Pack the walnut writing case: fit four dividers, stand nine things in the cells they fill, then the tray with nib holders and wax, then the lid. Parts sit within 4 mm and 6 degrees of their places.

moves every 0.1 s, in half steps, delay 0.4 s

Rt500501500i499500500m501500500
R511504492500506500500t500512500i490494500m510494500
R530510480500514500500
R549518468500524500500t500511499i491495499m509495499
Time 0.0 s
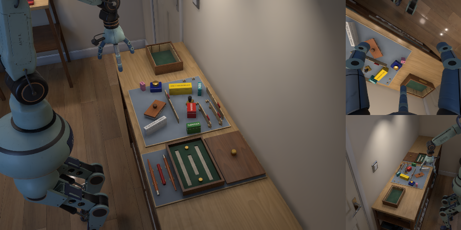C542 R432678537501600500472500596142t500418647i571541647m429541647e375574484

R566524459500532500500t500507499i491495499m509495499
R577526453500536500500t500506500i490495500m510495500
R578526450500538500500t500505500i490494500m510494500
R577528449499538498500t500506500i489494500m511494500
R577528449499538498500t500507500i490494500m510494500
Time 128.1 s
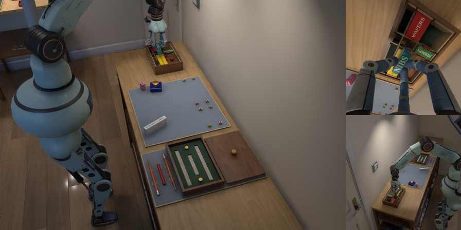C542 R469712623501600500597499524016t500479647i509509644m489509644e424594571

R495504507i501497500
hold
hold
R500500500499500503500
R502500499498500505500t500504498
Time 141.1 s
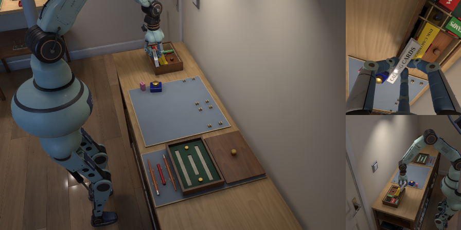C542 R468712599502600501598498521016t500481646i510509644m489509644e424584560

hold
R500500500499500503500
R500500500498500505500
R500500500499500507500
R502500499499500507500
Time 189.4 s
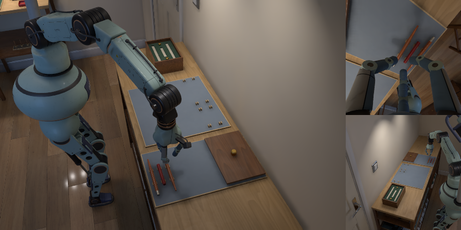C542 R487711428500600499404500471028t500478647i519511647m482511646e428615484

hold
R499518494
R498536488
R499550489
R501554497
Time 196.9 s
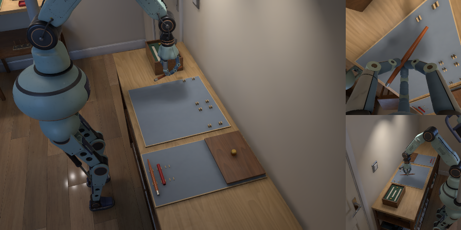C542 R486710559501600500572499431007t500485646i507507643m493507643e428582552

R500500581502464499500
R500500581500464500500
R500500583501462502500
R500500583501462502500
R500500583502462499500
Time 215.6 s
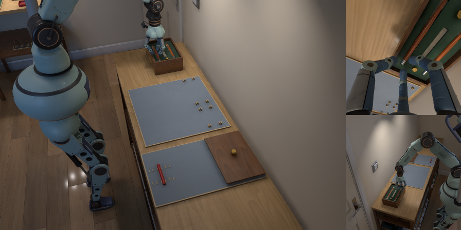C542 R469711602499600500596501528028t500478647i519511647m481511647e420582575

R506500391
R508500390
R509500392
R507500393499500498500
R506500391
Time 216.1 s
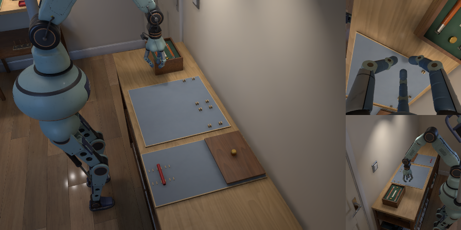C542 R471711571499600500596501528028t500478647i519511647m481511647e422578560

R506500391
R508502390
R507502388
R508500390
R508498390
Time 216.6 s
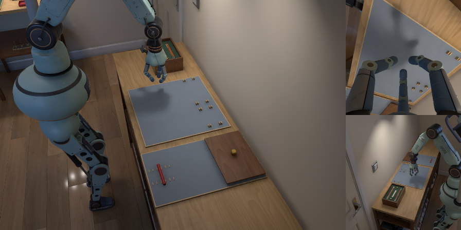C542 R473711541500600501596500529028t500478647i519511647m481511647e423576544

R508500390
R508502390
R508500390
R506500391
R506500391
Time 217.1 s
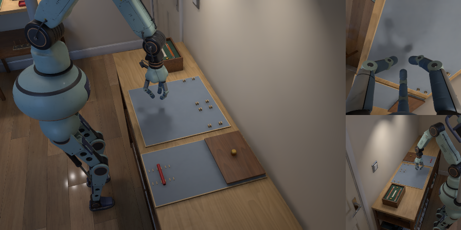C542 R475711508500600500596500529028t500478647i519511647m481511647e424579526

R508500390499500498500
R508500390
R508500390
R509500392
R509502392
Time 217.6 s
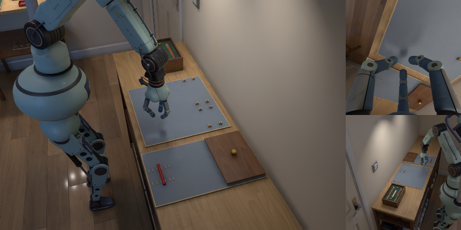C542 R477711477500600500596500529028t500478647i519511647m481511647e425586510

R507502393
R506500391
R507502393
R506516411497498499500
R505530432
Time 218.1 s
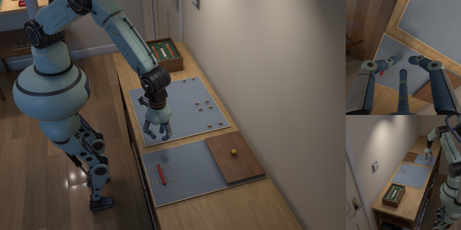C542 R479711450500600500596500528028t500478647i519511647m481511647e425595497

R504546464
R502556490
R500558500
R500552500
R500532500
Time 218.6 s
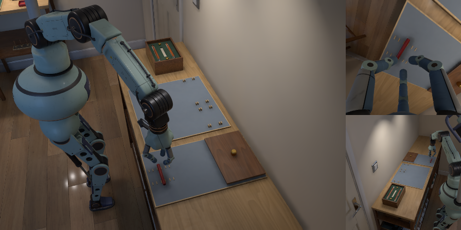C542 R480717426500600500596500529028t500478647i519511647m481511647e426615482

hold
hold
hold
hold
R498514501499502498500
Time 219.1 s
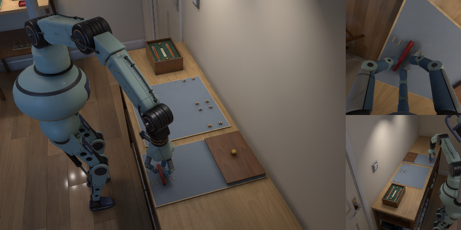C542 R480727425500600499596500529028t500478647i519511647m481511647e428621481

R498526501
R498530501
R500526500499500498500
R500516500
R500506500
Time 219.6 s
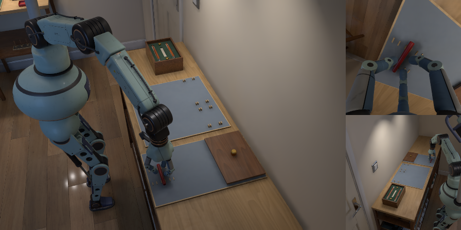C542 R480729426501600499596500528028t500478647i519511647m481511647e428621481

hold
Ri501501500
Rt500506500i495498500m505497500
hold
Rm505497500
Rt500505500i495497500m504497500
Rt500504498i495497497m506497497
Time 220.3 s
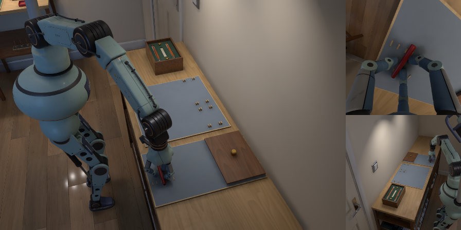C542 R480733426501600498596499528028t500478647i519511647m481511647e428624480

Rt500507496i491495495m510494494
Rt500510495i489493493m513492492
hold
Rm507494496
hold
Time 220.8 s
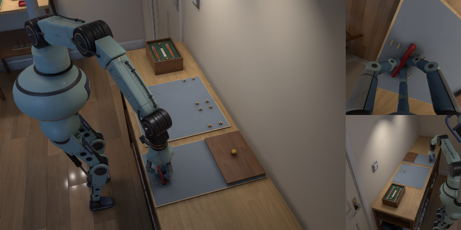C542 R480733426502600498596499528016t500484647i513508647m486508647e428624480

hold
R500496500
R502488499
R502470499
R500454500
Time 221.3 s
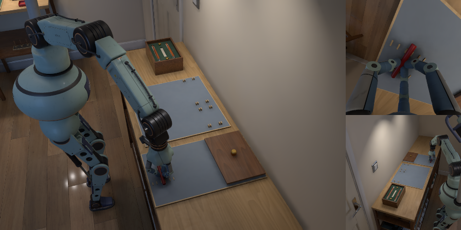C542 R480734426502600498596499528007t500485646i507506643m493506644e428624480

R500444500
R498444501
R500442500
R500442504
R499456532
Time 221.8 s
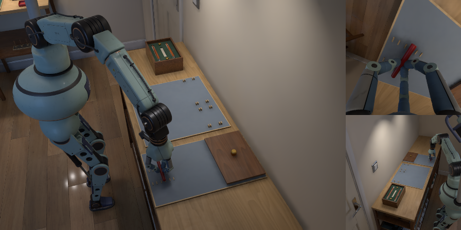C542 R480726426502600498596499528007t500485646i507507643m493506644e427620481

R497470564
R500484590
R500494604
R497500612
R497500612
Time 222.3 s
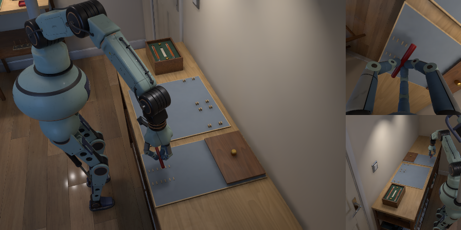C542 R480711433502600498596499528007t500485646i507506643m493506644e425605487

R498500609
R498500609
R497500612
R498498614
R497498612
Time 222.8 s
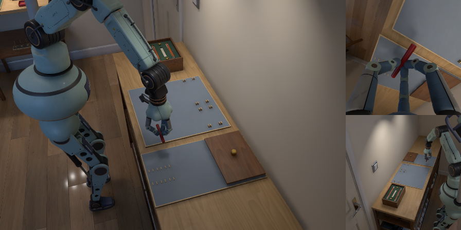C542 R479711463502600498596499528007t500485646i507506643m493506644e425591503

R497500612
R497500612
R499500611
R498500609
R498500609
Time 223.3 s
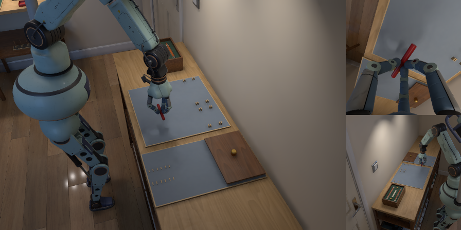C542 R479711490502600498596499528007t500485646i507506643m493507644e425584516

R499500611
R497500612
R498500614
R497500612
R499500611
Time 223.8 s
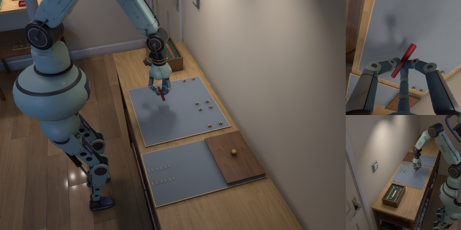C542 R479711524502600498596498528007t500485646i507506643m493507644e425579535

R499500611
R498500609
R498500609
R498500609
R499500611
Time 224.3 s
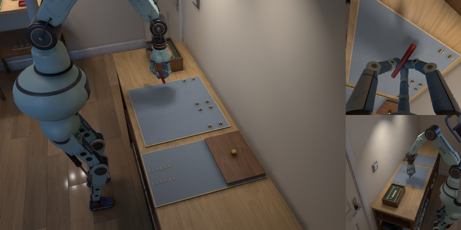C542 R478711552502600498596498529007t500485646i507506643m493507644e425578548

R499500611
R498500614
R499500611
R499500611
R499502606
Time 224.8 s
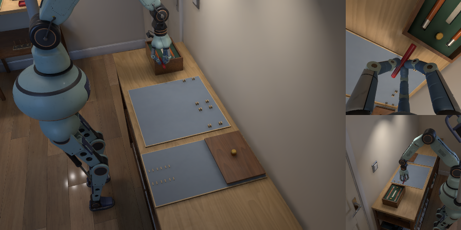C542 R478711583502600499596498528007t500485646i507506643m493507644e424581563

R499504602
R499514580
R498522553
R500516525
R499506507
